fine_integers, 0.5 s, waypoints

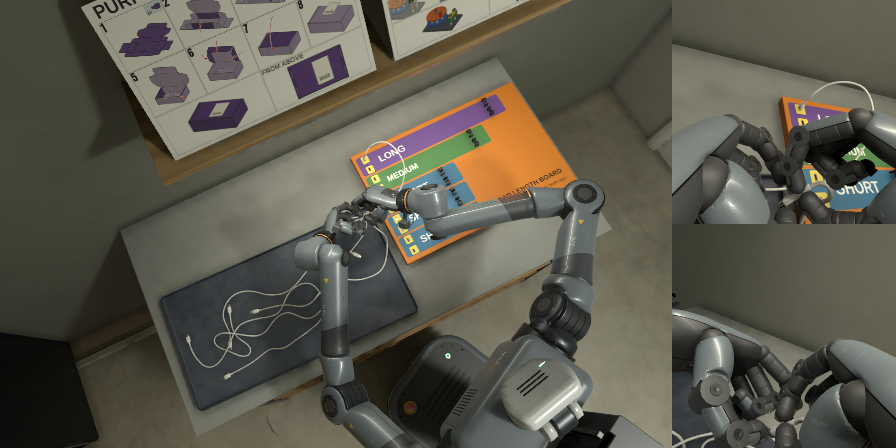R 599 -183 126, 17 54 -83, 99 -12 12, 0, tips 17 36 108, 24 53 108, 6 45 64, -13 42 57. L 596 -176 117, -54 -65 -53, -84 39 38, 9, tips 17 -29 108, 26 -65 109, 6 -44 75, -13 -40 67. Base. Camera 325 154 1508, 22 -19 -96, -78 -62 -5
59852,-18323,12609,-20275,-18594,-7322,0,1678,3623,10779,2444,5256,10847,560,4498,6358,-1350,4227,5682,59599,-17605,11735,13343,-16766,2446,915,1725,-2858,10760,2557,-6468,10887,560,-4377,7495,-1310,-4016,6664,0,0,0

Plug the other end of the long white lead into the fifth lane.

57452,-21253,20834,-22254,-21061,-3949,0,2057,5395,9766,2345,3922,9891,560,4479,6410,-1329,4155,5746,64193,-12909,13076,13396,-17399,3024,950,1736,-2865,10760,2587,-6557,10901,560,-4393,7494,-1319,-4015,6619,2,0,-3
